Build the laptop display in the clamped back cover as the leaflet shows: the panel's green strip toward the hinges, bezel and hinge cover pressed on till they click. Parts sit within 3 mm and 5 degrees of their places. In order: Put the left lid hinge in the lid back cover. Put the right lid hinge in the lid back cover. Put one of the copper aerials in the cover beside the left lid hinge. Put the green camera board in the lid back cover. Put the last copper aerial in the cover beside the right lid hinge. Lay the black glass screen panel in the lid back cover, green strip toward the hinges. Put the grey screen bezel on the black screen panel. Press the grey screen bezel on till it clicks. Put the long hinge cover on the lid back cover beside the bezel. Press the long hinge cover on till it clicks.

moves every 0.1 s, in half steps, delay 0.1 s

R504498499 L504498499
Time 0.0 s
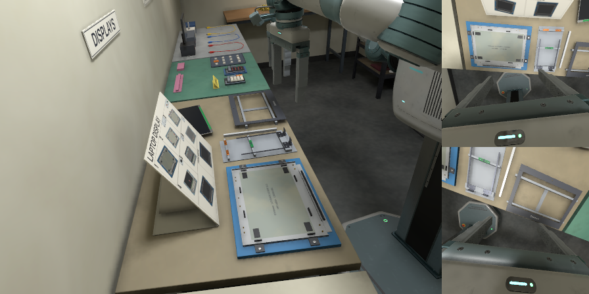C534 R554612548500600500473500596128e619534602 L543591445500600500472500596128e581536370

R509504505 L503504503500496500500
R514514514 L506512509500492500460
R528532532 L508530520500482500460
R545552553 L513548532500470500460
R558570570 L514562542500460500460
R567582581 L517570549500454500460
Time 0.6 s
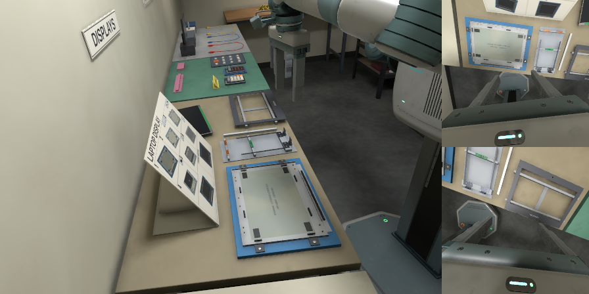C534 R556616552500600500473500596128e623538604 L544594447500600500465500594082e580537371

R569584582 L516576552501450502476
R569584580 L516578552501450502500
R560572571 L516580552501448502500
R547556554 L517578554502450499500e484518547
R531534535 L517578554502450499500
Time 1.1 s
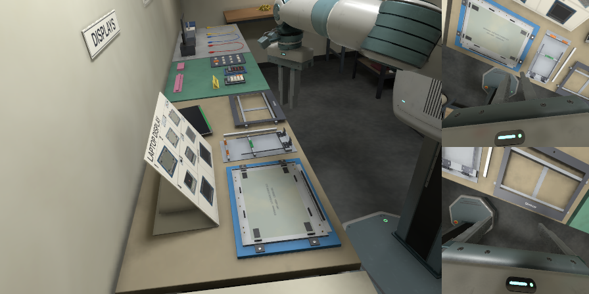C534 R568632567500600499472501596128e640541607 L546608457500600500438500578027e577540377

R518518519 L517578554500450500500
L516578552500450500500
L516578552501450502500
R504498499 L517578554501450502500
L517578554501448502500
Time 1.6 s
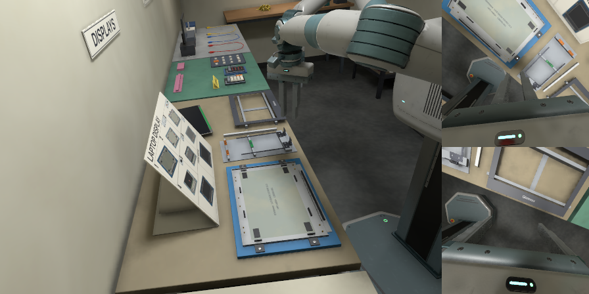C534 R572637572500600500472500596128e644540607 L549624467500600499416501554027e574544387

L518578555502448499500
L517578554502448499500
L515578554503450501500
L517578554501450502500
L516576552501452502500e494528567
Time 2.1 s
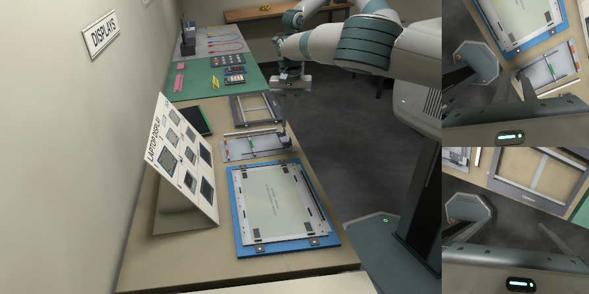C534 R572637572500600500473500596128e644540607 L551639477501600500403501523027e572549398

L516574550500452500500
L513562542500460500500
L511548532500468500500
L508530520501480502500
L506516510
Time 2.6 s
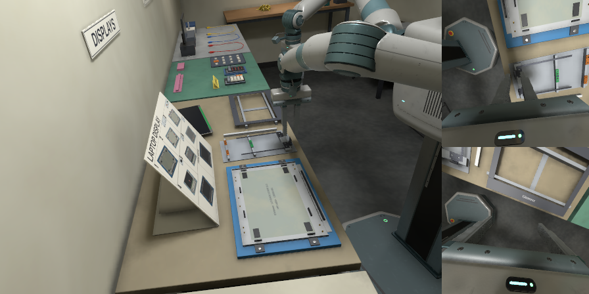C534 R572637572500600500473500596128e644540607 L554652486501600499400501495027e571554409

hold
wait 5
R504496499 L504496499
hold
hold
R503496497 L503496497
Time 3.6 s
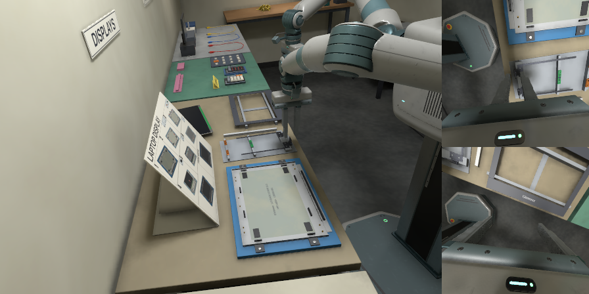C534 R572637572500600500473500596128e644540607 L554654488500600500400500490027e571555410

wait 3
R504498499
hold
hold
L502502499
L502506499
L503514497
L503522497
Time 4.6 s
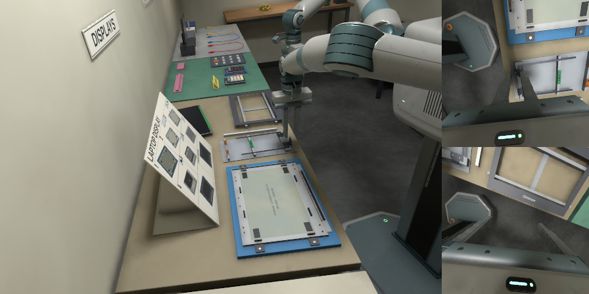C534 R572636572500600500473500596128e644540606 L554654488500600500401500490027e571555410

L503528497
L503532497
L501530497
L501526497500498500500
hold
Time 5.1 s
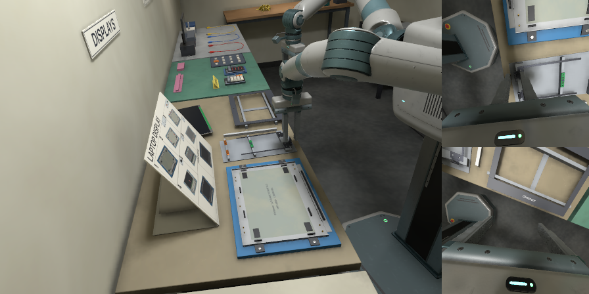C534 R572636572500600500473500596128e644540606 L554659487500600500401500490027e570558411

hold
hold
hold
L502498499500500500472
hold
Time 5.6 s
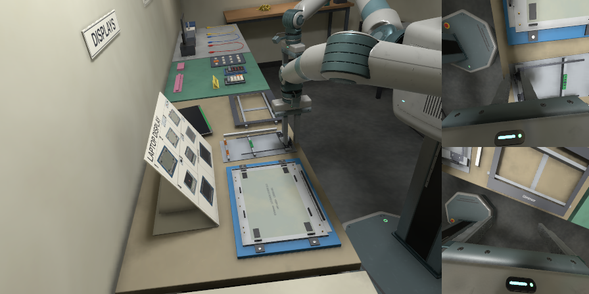C534 R572636572500600500473500596128e644540606 L554662487500600500401500489027e570560411

hold
hold
L504492499
L504478499
L503464486
L503452464
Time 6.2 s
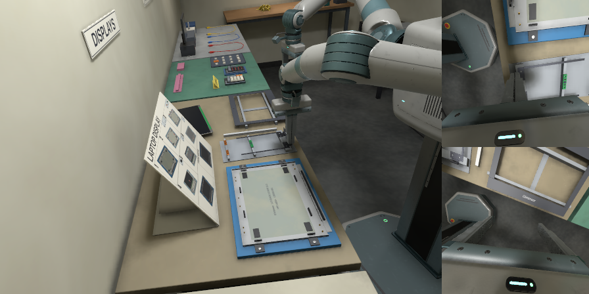C534 R572637572500600500473500596128e644540606 L554661487500600500401500489001e570559411

L505456431500502500500
L508470396
L508484370e505468382
L511494354500502500500e509472372
L512498347e515476365
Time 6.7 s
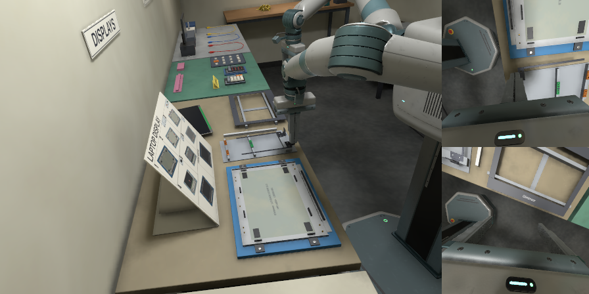C534 R572636572500600500473500596128e644540606 L555654475500600500401500490001e571553398

L512498347e521480363
L511498345500502500500e527484362
L511498345e532488364
L511498345499502498500e538492364
L511498345e545496366
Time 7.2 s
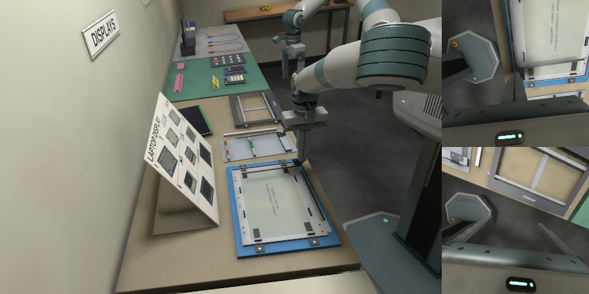C534 R572636572500600500473500596128e645540606 L556654446499600501400499491001e575548372

L511498345499502498500e551498370
L511498345
L509498346498502501500
L511498345498502501500
L511500349e576508382
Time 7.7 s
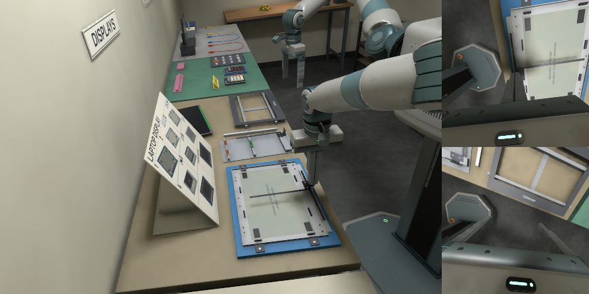C534 R572636572500600500473500596128e645540607 L558654417500600501400500492001e585548346

L511500354e577510392
L508504370500502500500e571512407
L508508391e559512427
L506514422e538516450
L505522453
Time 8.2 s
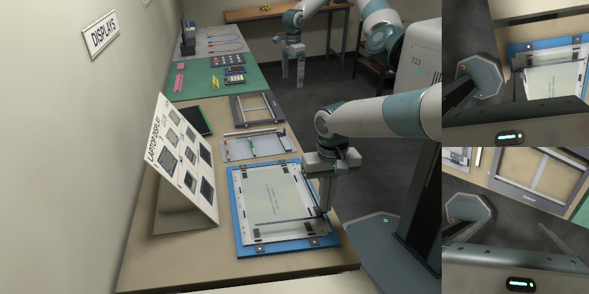C534 R572636572500600500473500596128e645540607 L559655391500600501400500493001e599550326

L503524475
L502522488
L502516495
hold
hold
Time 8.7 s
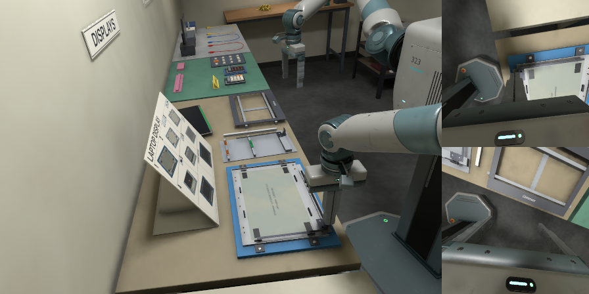C534 R572636572500600500473500596128e644540607 L559659385500600500400500494001e601553322

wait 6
L503500497
L502502495
L501506493500502500500
L502508495
L502512495
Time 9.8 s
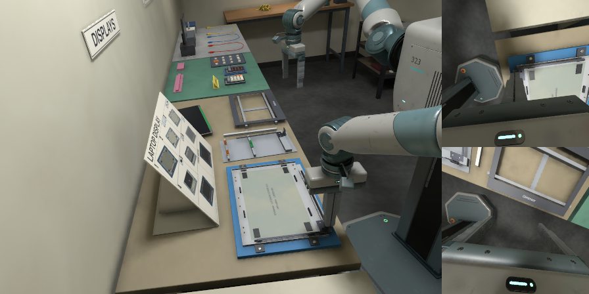C534 R572636572500600500473500596128e644540607 L559660385500600500400500494001e601553321

L503510497
L504510499
hold
hold
hold
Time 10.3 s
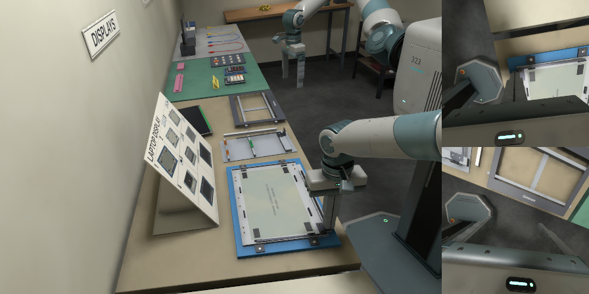C534 R572636572500600500473500596128e644540607 L559662384499600500400499495001e601554321

hold
L504500499500500496521
hold
L502500499
hold
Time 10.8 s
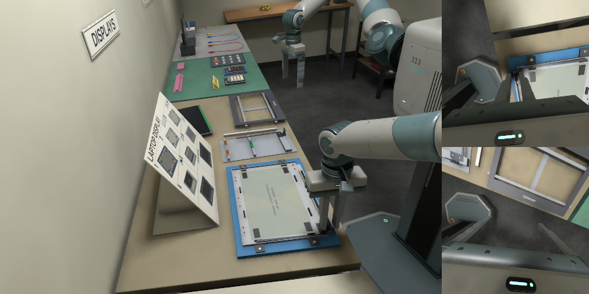C534 R572636572500600500473500596128e644540607 L560662384500600500400500495022e601555321

L502496499
R500500489500494500500 L502486499
R496502480500488500460 L501472497
R490508459500476500460 L501452493501502502500
R483512442500466500460 L502440484501508502500
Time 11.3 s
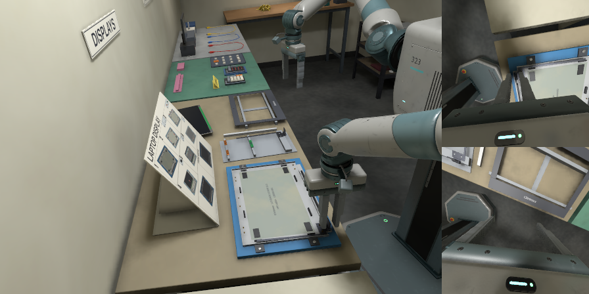C534 R572637570500600500469500595104e644540607 L559660384501600500400501495022e601554321

R480516428501456502460 L504438466501522502500e541470477
R477518421500452500460 L507444448500534500500
R478520418500450500478 L508450432500544500500
R477520416500450500500 L509454425500548500500
R477520416498450501500 L508454422500550500500
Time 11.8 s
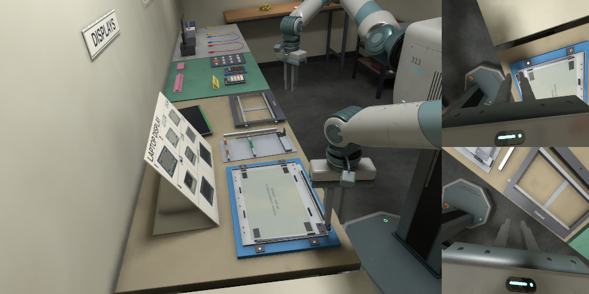C534 R568640557501600500444500583028e631548610 L560650377500600500401500512022e609550317

R476520417499450503500 L508456422498552501500
R476520417498450501500 L508456422498552501500
R477520416500450500500 L508456424498552501500e557500464
R476520419500450500500 L508456424500550500500e556502467
R478520423500452500500e380718468 L507458426500548500500e553502470
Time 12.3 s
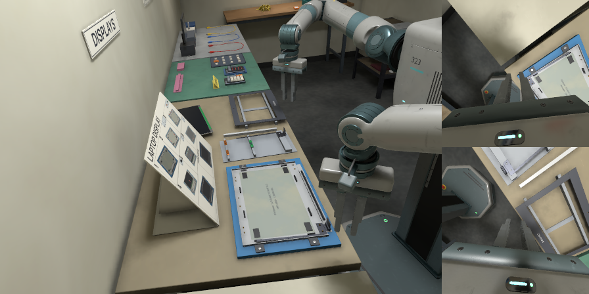C534 R563644541500600500420500560028e612567612 L561642362499600500410499544022e621550308

R478520423500452500500e383702450 L509458425499548498500e548504474
R477518421501452502500e386662436 L509458425499550498500e548504474
R477518416501450502500e390622430 L508456424498550501500
R477520415501450502500e396580427 L509458421500552500500
R477520415500448500500e403550431 L509456421500552500500
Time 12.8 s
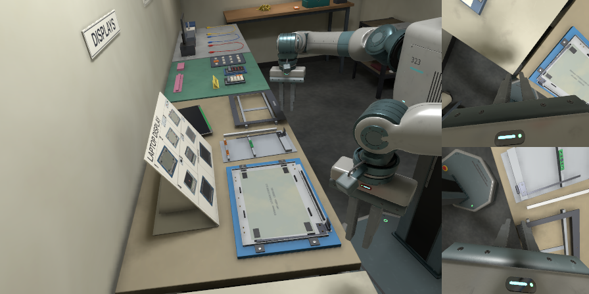C534 R558648527500600500405500532028e591602604 L562634349500600500429500570022e631551302

R476520417500448500500e411532432 L508456422500552500500
R476518419500450500500e416520435 L509456425498550501500
R479518425500454500500e424510438 L509458430498548501500
R483514436500462500500e439506449 L507466441498540501500
R487510451501470502500e455502462 L506474455500530500500
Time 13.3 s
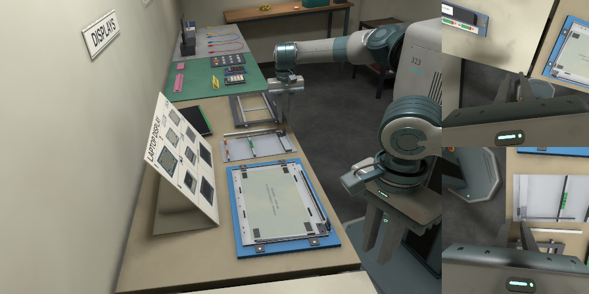C534 R554652512501600500400501501028e574609591 L563626334500600500455500589022e640552298

R493506471e473502476 L503482471500518500500
R497504486498490501500e489502487 L503490486
Re496500495
hold
hold
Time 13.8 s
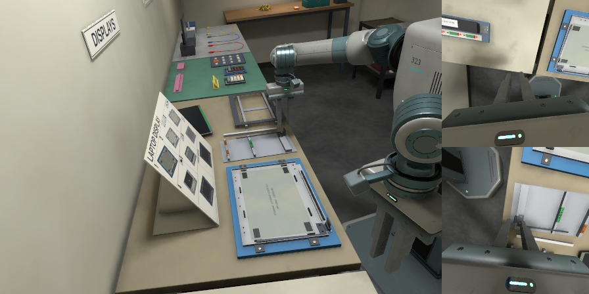C534 R552654507500600500401500490028e569609586 L563623329500600501465499594022e643553297

hold
hold
R502498499
hold
L501498504
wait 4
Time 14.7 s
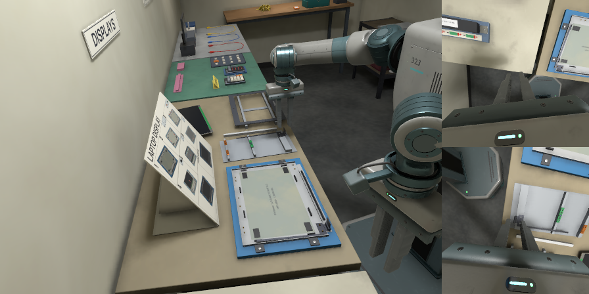C534 R552654506500600500401500490028e569609587 L563623330500600500464499593022e642553297

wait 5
R501498502
hold
hold
hold
R503502501
R503506501e501492502
R503514501e501488504
R503522501e503492503
R504530499e503498503
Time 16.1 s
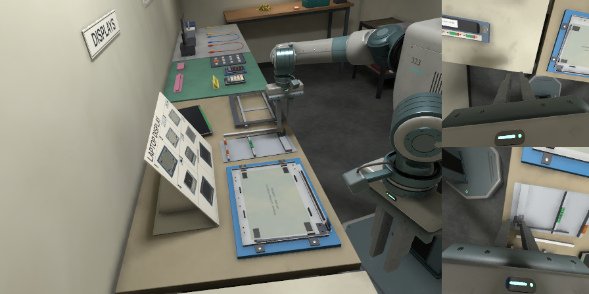C534 R552655507500600500401500490028e569608587 L563623330500600501465499593022e642553297

R502534499
R503530501
R503524501
R503514501501500502500
hold
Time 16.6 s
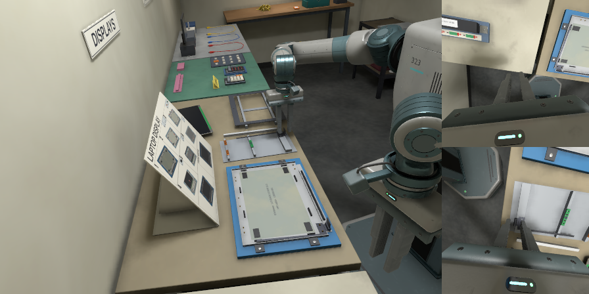C534 R552661507500600500401500490028e570608588 L563623330500600501465499593022e642553297

hold
hold
hold
R500500500500500500472
hold
hold
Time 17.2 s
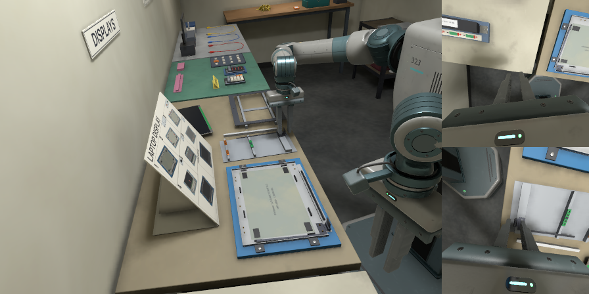C534 R552661507500600500401500490013e570609588 L563623330500600501464499593022e642553297

hold
R503492501
R503478501
R503464490
R503452471
R507456437e435484440
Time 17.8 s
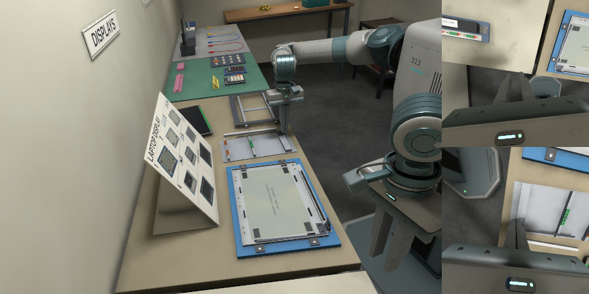C534 R552659507500600500401500490001e570608588 L563623330500600500465500593022e642553297

R508470400500502500500e410478409 L502500499
R510484373e395472382
R510492358500504500500e393474366
R511496354500504500500e398470353
R512496351e408470349
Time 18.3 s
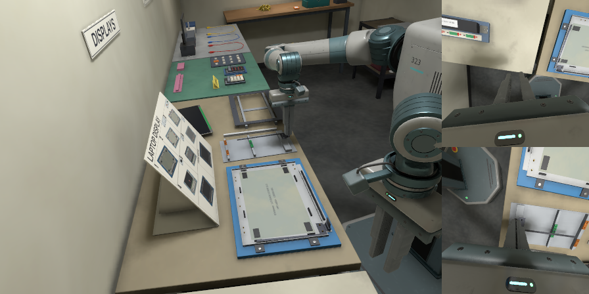C534 R553654489500600500400500491001e554605572 L563624330500600500464500593022e642553297

R511498356500504500500e420478349
R511500360
R509504378498504501500
R508508400
R506514429
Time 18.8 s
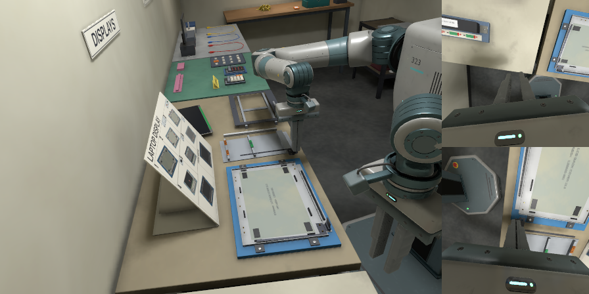C534 R555654462500600501400500493001e539601544 L563624330500600500465500593022e642553297

R505520457
R504524479
R503522492
R502516499
hold
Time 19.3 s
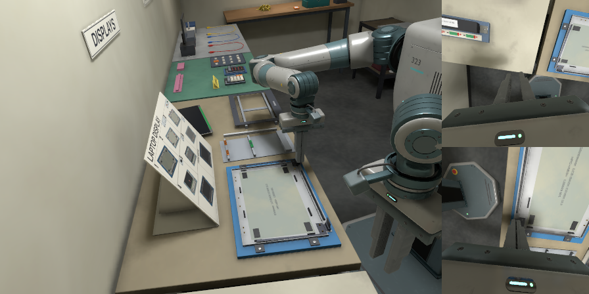C534 R555658453500600500400500494001e537604534 L563624330500600501465499593022e642553297

hold
hold
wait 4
R500498504
hold
hold
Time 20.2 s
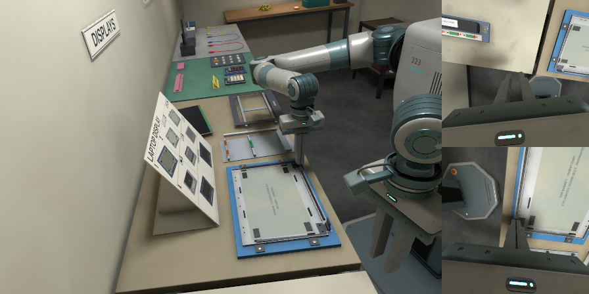C534 R555659453500600500400500494001e537605534 L563624330500600501464499593022e642553297

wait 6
R503500501
R503502501
R503504501
R503508501
R503510501
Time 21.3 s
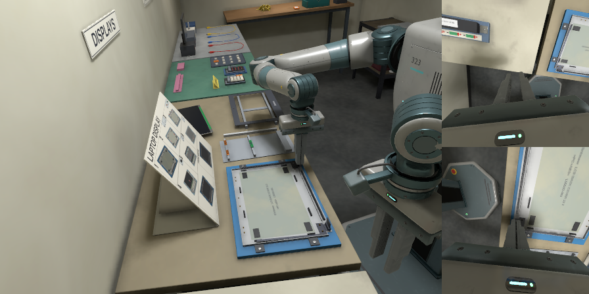C534 R555660453500600500400500494001e537605535 L563624330500600501465499593022e642553297

R503510501
R501508502
hold
hold
hold
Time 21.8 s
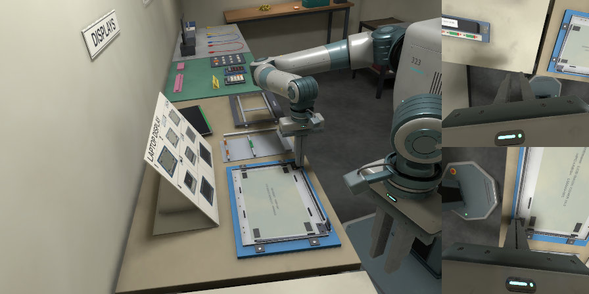C534 R555662453500600500400500494001e538606535 L563624330500600501465499593022e642553297

R503500501
hold
hold
hold
R501498502500500500521
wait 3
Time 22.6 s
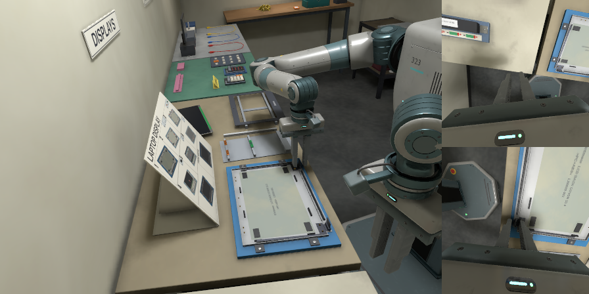C534 R555662453500600500400500494022e538607535 L563624330500600501465499593022e642553297

R501496502
R501486502
R501472502500500500520
R496456506500506500500
R487448510500512500500e494448511
R469458519500526500500e498440527
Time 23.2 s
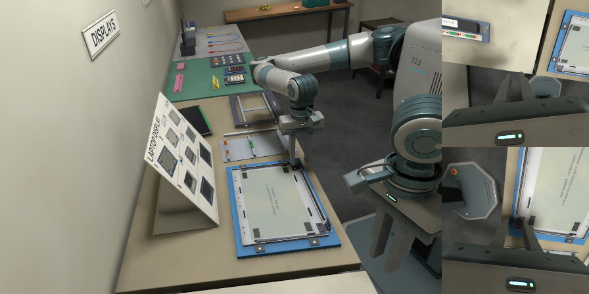C534 R555659453500600500400500494042e537605534 L563624330500600501464499593022e642553297

R451472528500536500500e504452537
R441486534500546500500e509470544
R433494537500550500500
R431498538500552500500
R431498538500554500500
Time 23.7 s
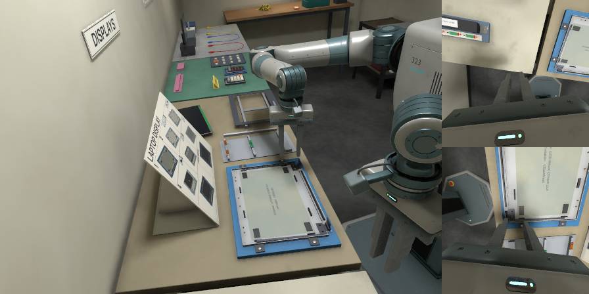C534 R547654457500600500401500517042e538597541 L563624330500600501465499593022e642553297

R431498538500554500500
R431498538501554502500
R431498538501554502500
R431498538499552503500
R429498539499552503500
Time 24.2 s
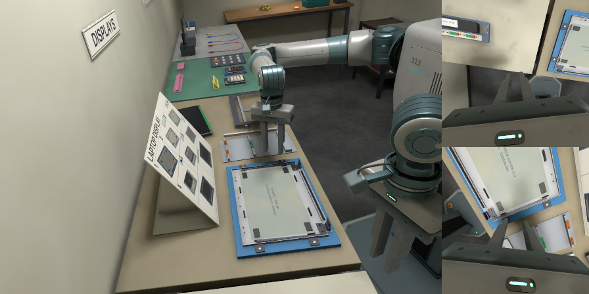C534 R533653464501600500413500549042e540596548 L563624330500600501465499593022e643553297

R429498537499552503500
R429498537500554500500
R431498536500554500500
R431500538500554500500
R431500538501552502500
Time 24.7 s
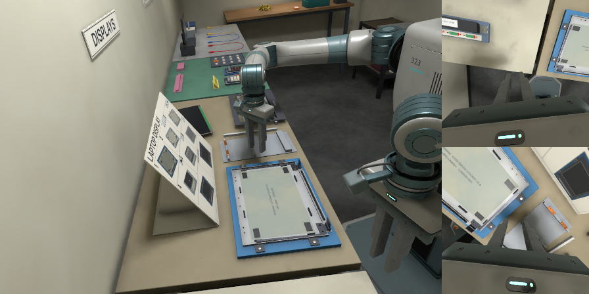C534 R520653471500600500435500576042e542596552 L563624330500600501465499593022e643553297

R431498538501552502500
R431498538501552502500e502494506
R431498538501554502500e501494504
R432500536501552502500e501494502
R440504533501548502500
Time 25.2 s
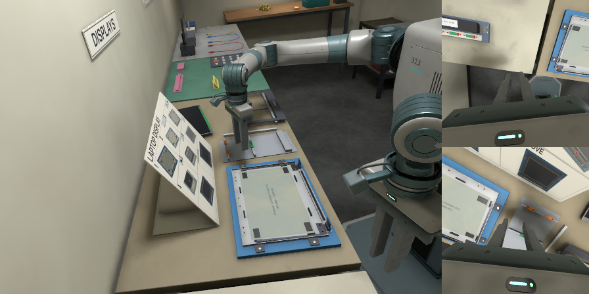C534 R507654478500600500465500594042e543596554 L563624330500600501465499593022e643553297

R448510527500540500500
R465518520500528500500
R479526513
R492526507
R497522503
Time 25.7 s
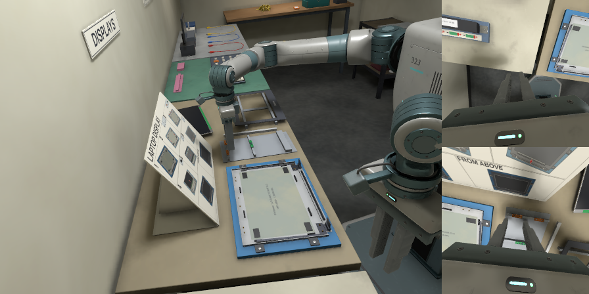C534 R497656482501600500489500599042e543596554 L563624330500600501465499593022e643553297

R501514502
hold
hold
hold
hold
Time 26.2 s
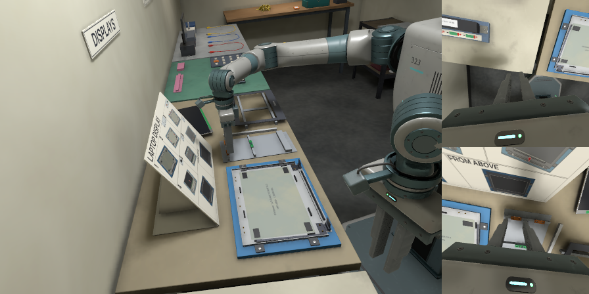C534 R497659483500600500489500599042e543598554 L563624330500600501464499593022e643553297

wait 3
R500502500
R498506501
R496512501
R496516501
R497518503
R499518503
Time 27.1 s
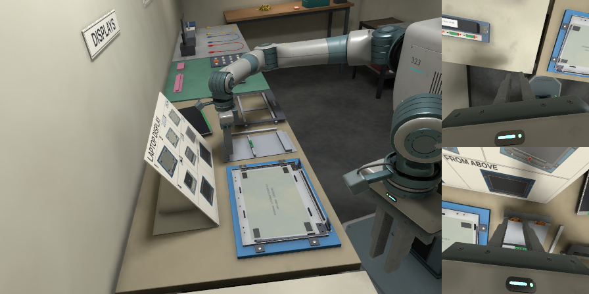C534 R496661483500600500489500599042e543598554 L563624330500600501465499593022e643553297

R501516502
R503512501
R502508499
hold
hold
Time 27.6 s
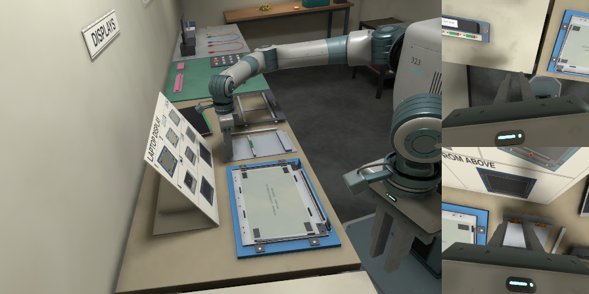C534 R496664483500600500489500599042e543600554 L563624330500600501465499593022e643553297

R501500502500500500487
hold
R501500502
hold
R503492501
R502476499501500502497
R504464479
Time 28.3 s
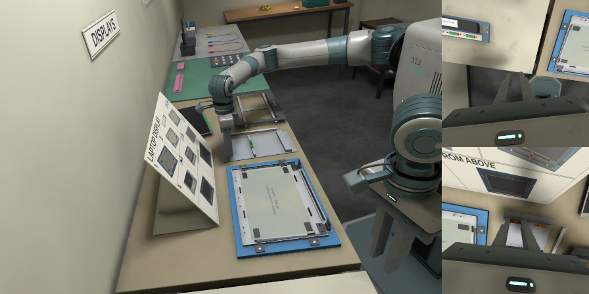C534 R496664483500600500489500599031e543600554 L563624330500600501464499593022e642553297

R508462443498500501497
R512470407500502500500e467486423
R515482376
R515490359
R515496350500502500500
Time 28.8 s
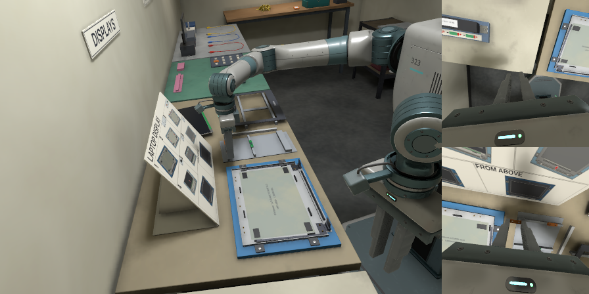C534 R497658470500600500490500600031e539598546 L563624330500600500464500593022e643553297

R517498349
R519498348498502501500
R519498348e483500360
R518498346498502501500e489496354
R518498346e496494349
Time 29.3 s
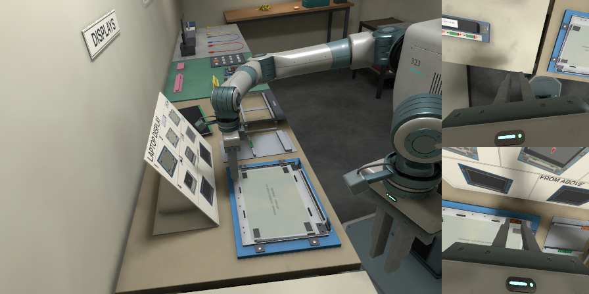C534 R500658441500600500491500600031e534598521 L563624330500600501465499593022e643553297

R518498346499502503500e503496346
R517498349499502503500e511496345
R517498349e520492346
R516498351498504501500e530490342
R518498355e538488343
